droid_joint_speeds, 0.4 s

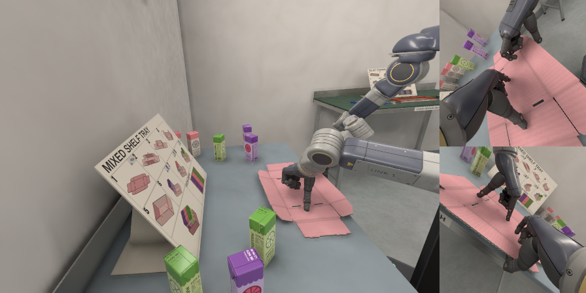R joints 56 37 -109 113 -14 -66 62, 465 -61 888, 34 5 -94, 93 15 35, 30, tips 16 16 107, 16 77 107, 6 44 75, -10 40 67, -21 39 59. L joints 24 58 -65 67 79 -73 -60, 544 39 893, 8 0 -100, -2 100 0, 72, tips 14 12 123, 14 -106 124, 6 -43 74, -10 -40 67, -21 -39 60. Torso joints 602. Base. Camera 774 584 1293, 1 -93 -37, -100 2 -7

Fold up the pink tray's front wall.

[-0.11, 0.03, 0.16, 0.02, 0.19, -0.12, -0.11, 0.70, 0.000, 0.000, 0.000, 0.000, 0.000, 0.000, 0.000, 0.000, 0.000, 0.000, 0.000, 0.000, 0.000, 0.000, 0.000, 0.00, 0.00, 0.00, 0.00, 0.00, 0.00, 0.00, 0.26, 0.001, -0.003, 0.001, 0.004, -0.002, -0.001, 0.000, 0.000, 0.000, 0.000, 0.000, 0.000, 0.000, 0.000, 0.000, 0.000, 0.000, 0.000, 0.000]
